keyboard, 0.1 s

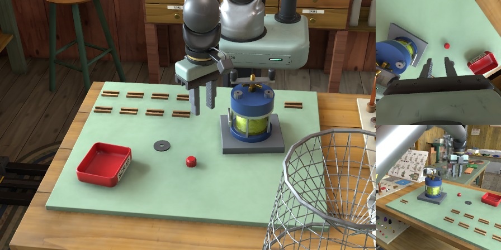R 12 692 1009, 0 100 0, -81 0 -59, 31. Base. Camera 855, -2 59 80, 100 3 0

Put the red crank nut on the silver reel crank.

> a6 f16 s5 q12
